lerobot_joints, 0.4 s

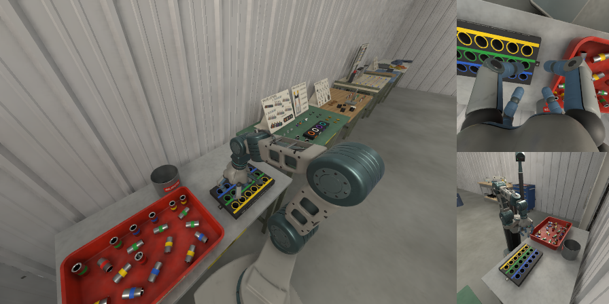R joints 58 -70 -15 131 -4 57 -60, 411 -64 999, 11 7 -99, 23 97 9, 58, tips 0 -36 157, 41 0 158, 0 41 158, -41 0 158. Torso joints 577. Base. Camera 19 129 1561, 72 -31 -63, -39 -92 0
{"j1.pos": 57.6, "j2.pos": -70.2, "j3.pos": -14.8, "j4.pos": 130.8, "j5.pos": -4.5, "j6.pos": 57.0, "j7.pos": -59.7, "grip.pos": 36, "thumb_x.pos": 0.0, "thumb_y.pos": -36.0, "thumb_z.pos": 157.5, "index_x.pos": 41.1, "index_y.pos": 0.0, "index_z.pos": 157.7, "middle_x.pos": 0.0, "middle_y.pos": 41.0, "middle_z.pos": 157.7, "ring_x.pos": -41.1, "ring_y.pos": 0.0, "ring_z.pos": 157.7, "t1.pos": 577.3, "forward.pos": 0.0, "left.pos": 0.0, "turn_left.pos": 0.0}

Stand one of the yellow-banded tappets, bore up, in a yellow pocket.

{"j1.pos": 44.1, "j2.pos": -71.0, "j3.pos": -7.9, "j4.pos": 126.2, "j5.pos": -1.8, "j6.pos": 51.7, "j7.pos": -43.7, "grip.pos": 26, "thumb_x.pos": 0.0, "thumb_y.pos": -28.8, "thumb_z.pos": 155.4, "index_x.pos": 27.8, "index_y.pos": 0.0, "index_z.pos": 155.1, "middle_x.pos": 0.0, "middle_y.pos": 27.6, "middle_z.pos": 155.2, "ring_x.pos": -27.7, "ring_y.pos": 0.0, "ring_z.pos": 155.2, "t1.pos": 577.3, "forward.pos": 0.0, "left.pos": 0.0, "turn_left.pos": 0.0}
